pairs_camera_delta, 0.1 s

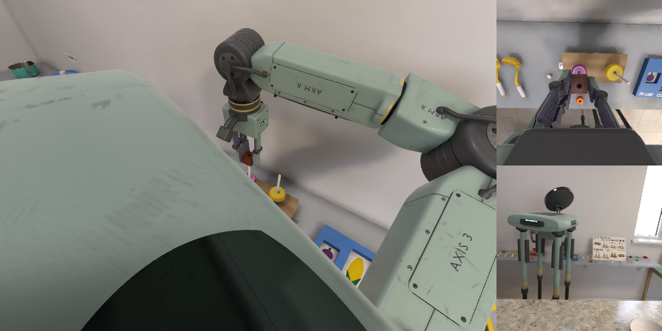R 3 -25 563, 7 64 76, 83 39 -40, 27. Base. Camera 551, 0 -71 -70

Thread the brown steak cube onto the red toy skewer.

position x=+0 y=+4 z=+4 grip=-25
